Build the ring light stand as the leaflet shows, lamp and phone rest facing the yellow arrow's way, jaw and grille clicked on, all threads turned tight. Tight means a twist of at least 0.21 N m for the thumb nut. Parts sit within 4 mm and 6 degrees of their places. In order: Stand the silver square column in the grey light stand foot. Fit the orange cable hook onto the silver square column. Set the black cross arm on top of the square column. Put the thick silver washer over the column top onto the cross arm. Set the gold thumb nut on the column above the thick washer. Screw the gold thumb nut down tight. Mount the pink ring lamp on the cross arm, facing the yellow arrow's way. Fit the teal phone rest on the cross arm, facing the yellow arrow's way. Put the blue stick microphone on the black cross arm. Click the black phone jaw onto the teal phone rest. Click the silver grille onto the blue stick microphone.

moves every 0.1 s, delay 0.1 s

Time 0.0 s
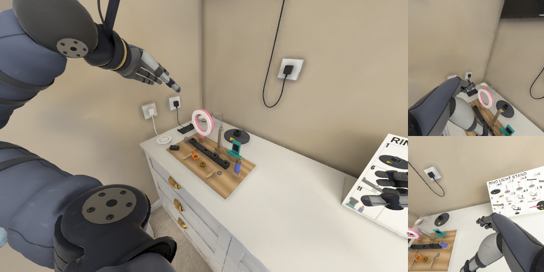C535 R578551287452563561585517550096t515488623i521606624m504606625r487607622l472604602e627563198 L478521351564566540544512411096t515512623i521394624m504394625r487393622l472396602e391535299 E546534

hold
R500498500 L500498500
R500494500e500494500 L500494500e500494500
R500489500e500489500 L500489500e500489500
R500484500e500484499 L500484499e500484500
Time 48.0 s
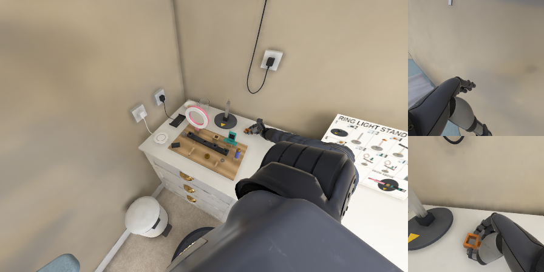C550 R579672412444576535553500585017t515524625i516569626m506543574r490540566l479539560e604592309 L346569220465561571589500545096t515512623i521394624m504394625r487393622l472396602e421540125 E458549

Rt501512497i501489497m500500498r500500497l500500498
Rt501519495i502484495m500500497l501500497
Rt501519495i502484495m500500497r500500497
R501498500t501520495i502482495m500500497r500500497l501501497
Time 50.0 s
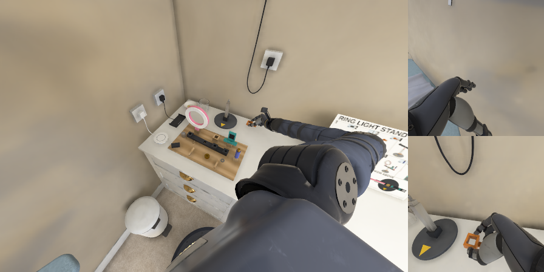C550 R579652412444576534552500585017t515525624i515568626m507545563r490542557l478541552e611578308 L346569220465561571589500545096t515512623i521394624m504394625r487393622l472396602e421540125 E458549

R479467515t501514497i502486496
R468481524500498501500t501516496i502485496l500501499e489496523
R464485530t501514497i502487497e484499528
R465484530500499500500t500509498i501491498e482489531
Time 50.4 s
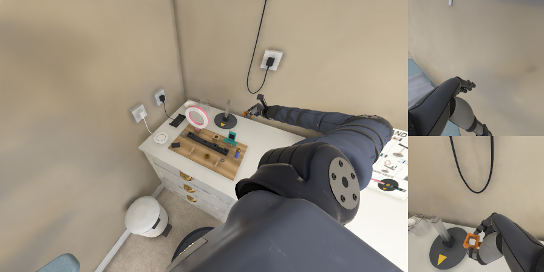C550 R570639418443575533550500587016t515525625i515567626m507545563r490542556l478541551e611569314 L346569220465561571589500545096t515512623i521394624m504394625r487393622l472396602e421540125 E458549

R468476526t501510498i501490498e482480531
R470469523500499500500
R471466522t501509498i501490498
R473468522500499500500
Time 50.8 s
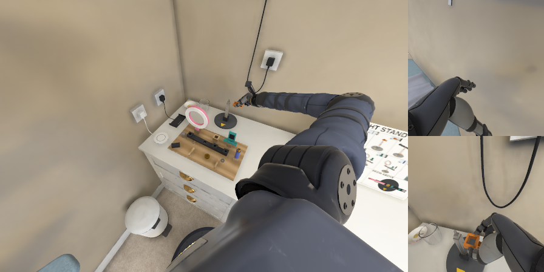C550 R554628431442575532548500588017t515525625i515568626m507545563r490543556l478542551e603561327 L346569220465561571589500545096t515512623i521394624m504394625r487393622l472396602e421540125 E458549

R478478519l501499501e476468524
R482490515500499500500e479480518
R490502508e485492512
R497509502
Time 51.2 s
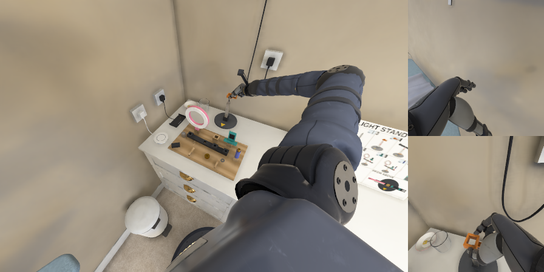C550 R545620439442575531547500588017t515524625i515568626m507545563r490543556l478541551e593547338 L346569220465561571589500545096t515512623i521394624m504394625r487393622l472396602e422540125 E458549

R501507499
R501502499
hold
hold
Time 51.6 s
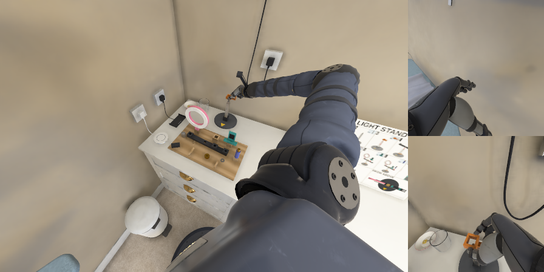C550 R544622439441575531547500588017t515524625i515568626m507545563r490543556l478541551e591547339 L346569220465561571589500545096t515512623i521394624m504394625r487393622l472396602e421540125 E458549

hold
R500504500
R500508500500501498500
R498509500501501494500e493499505
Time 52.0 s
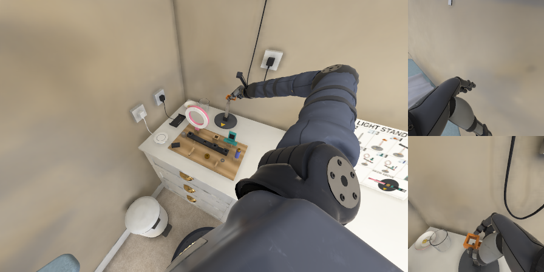C550 R545623439442575531547500588017t515524625i515568626m507545563r490543556l478541551e591548339 L346569220465561571589500545096t515512623i521394624m504394625r487393622l472396602e421540125 E458549

R496509499503500491500e492499506
R495511499503500490500e490497506
R495511499503500490500e488498508
R497508499502500493500e491497505
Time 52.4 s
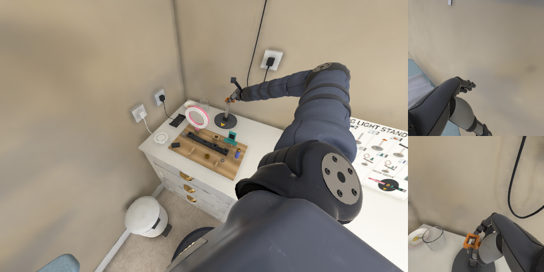C550 R543628439453581534547490588017t515524625i515568626m507545563r490543556l479541551e587548342 L346569220465561571589500545096t515512623i521394624m504394625r487393622l472396602e421540125 E458549

R499506499501500496500e493498504
R500504500e494499504
R501504500e495498503
R503503501e497497501
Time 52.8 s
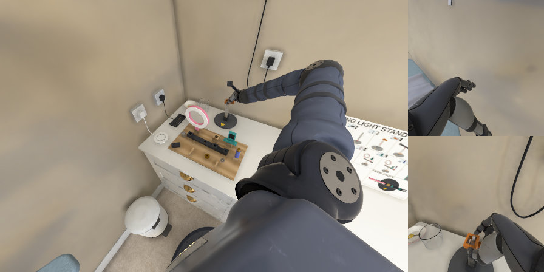C550 R543631439457583535546486588017t515524625i515568626m507545563r490543556l479541551e583547344 L346569220465561571589500545096t515512623i521394624m504394625r487393622l472396602e421540125 E458549

R505501501
R505501501
R505501501
R505501502
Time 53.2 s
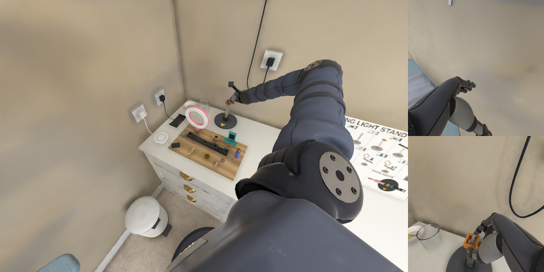C550 R545631439457583535546487588017t516524625i515568626m507545563r490543556l479541551e583547345 L346569220465561571589500545096t515512623i521394624m504394625r487393622l472396602e421540125 E458549

R505501502500501501500t499511497i502489497
R504502501499501505500t498510498i501491498
R504501501498501508500t499512497i501490497l500501500
R503501501497501509500t499515497i501489497
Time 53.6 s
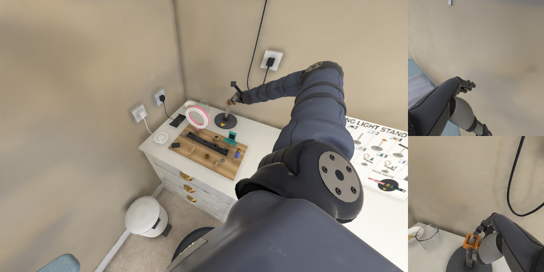C550 R546632439453581535547490587017t515523625i515567626m507545563r490543556l478541551e584547344 L346569220465561571589500545096t515512623i521394624m504394625r487393622l472396602e422540125 E458549

R503501501497500509500t500517496i502487496
R502500501499499506500t501518496i502486496
Rt501520495i502484495
R501499500500500500500t501521495i502483495
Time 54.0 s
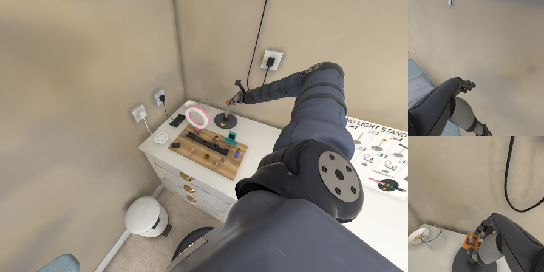C550 R547632439445577532548498588017t515524624i515566625m507545563r490543556l478542551e584548344 L346569220465561571589500545096t515512623i521394624m504394625r487393622l472396602e421540125 E458549

Rt501520495i503483495
hold
hold
R501496500
